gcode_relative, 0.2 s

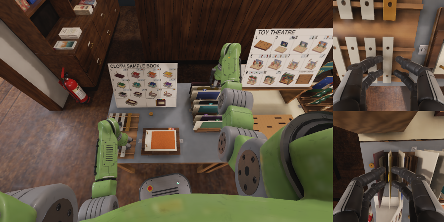R 631 -417 961, 9 -1 -100, -98 16 -9, 12, tips 18 -14 147, 18 14 147, -18 14 146, -18 -14 147. L 375 194 833, 0 0 -100, -19 -98 0, 26, tips 18 23 146, 18 -20 146, -18 -20 146, -18 20 146. Base. Head -10 60. Camera 99 -13 1646, 49 -9 -87, -17 -98 0

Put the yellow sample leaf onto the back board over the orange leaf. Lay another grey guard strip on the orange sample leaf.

T1 G91 G1 X0.1 Y0.1 Z-14.0 A0.0 B0.0 C0.0 S11.2
T2 G91 G1 X0.2 Y-2.7 Z-8.7 A-0.1 B-0.3 C-0.5 S28.5
